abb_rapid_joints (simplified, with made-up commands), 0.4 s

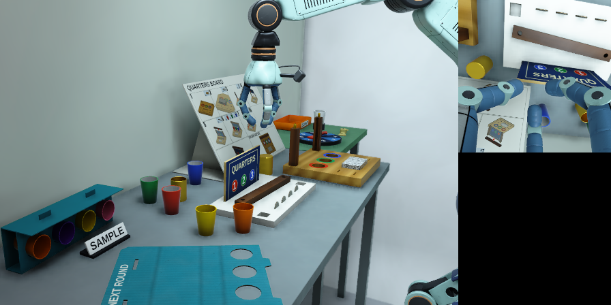R joints -28 35 64 -5 73 -35, 523 280 180, 0 -1 -100, 43 91 -1, 29, tips 0 -23 145, 19 11 145, -19 11 145. Torso joints 209. Base. Camera 139 1308 398, 40 -88 -26, -91 -42 1
MoveAbsJ [-28.5,34.6,63.5,-5.4,73.2,-35.1], v10, fine, tool0;
g_MoveTo 29.0;
Set_thumb [0.0,-23.3,145.4];
Set_index [19.4,11.2,144.8];
Set_middle [-19.0,10.9,145.0];
Set_torso [209.2];
Set_base [0.0,0.0,0.0];

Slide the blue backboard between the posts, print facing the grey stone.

MoveAbsJ [-32.3,45.0,49.9,-6.0,76.5,-23.1], v200, fine, tool0;
g_MoveTo 35.2;
Set_thumb [0.0,-26.5,146.7];
Set_index [22.6,12.9,146.3];
Set_middle [-22.2,12.6,146.5];
